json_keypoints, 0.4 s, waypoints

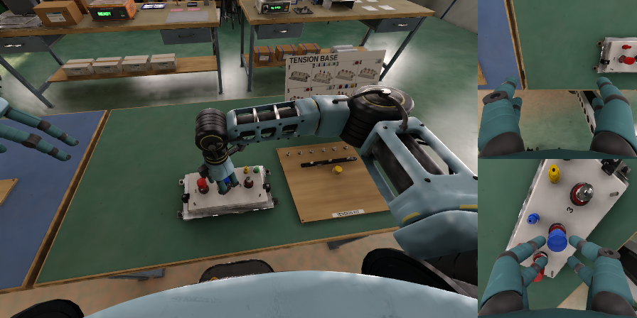R 380 13 96, 0 0 -100, -85 -53 0, 33, tips 18 -24 131, 19 24 131, -19 24 131, -19 -24 131. L 378 362 310, 0 0 -100, 0 -100 0, 112, tips 19 66 131, 19 -66 131, -19 -66 131, -19 66 131. Base. Camera 125 -8 570, 57 -8 -82, -13 -99 0
{"right": {"points": [380.3, 13.6, 216.2, 402.4, 27.3, 96.1, 357.8, -0.5, 96.3], "thumb": [18.4, -24.3, 131.2], "index": [18.6, 24.4, 131.3], "middle": [-18.6, 23.6, 131.0], "ring": [-18.6, -23.6, 131.0]}, "left": {"points": [378.5, 362.3, 430.3, 378.2, 296.4, 310.3, 378.2, 428.1, 310.3], "thumb": [18.6, 66.1, 131.0], "index": [18.6, -66.1, 131.0], "middle": [-18.6, -66.1, 131.0], "ring": [-18.6, 66.1, 131.0]}, "base": [0.0, 0.0, 0.000]}

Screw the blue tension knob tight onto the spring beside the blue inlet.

{"right": {"points": [371.9, -2.9, 216.0, 371.0, 22.8, 95.9, 372.9, -29.3, 96.1], "thumb": [18.4, -24.1, 131.2], "index": [18.6, 24.8, 131.0], "middle": [-18.6, 23.3, 130.9], "ring": [-18.6, -24.0, 131.1]}, "left": {"points": [378.5, 362.0, 430.4, 378.3, 296.2, 310.4, 378.3, 427.9, 310.5]}, "base": [-0.1, -0.1, 0.000]}
